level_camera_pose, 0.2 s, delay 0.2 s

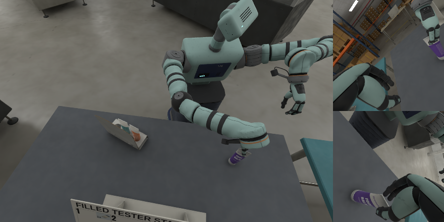R 337 597 225, 19 91 -37, 47 25 85, 24, tips 13 21 105, 18 58 106, 3 58 105. L 526 513 378, 2 99 -13, -13 14 98, 21, tips 13 -22 104, 18 -56 106, 4 -56 105. Base. Camera 735, 2 82 57, 100 -3 0
R584649306519591463547525585024t500500500i500500500m500500500 L632628345502599487487514598021t500500500i500500500m500500500 B500500500

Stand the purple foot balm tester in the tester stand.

R584655306519591463547524585016t500506499i499494499m500497500 L632628345502599486487514598021i500499500
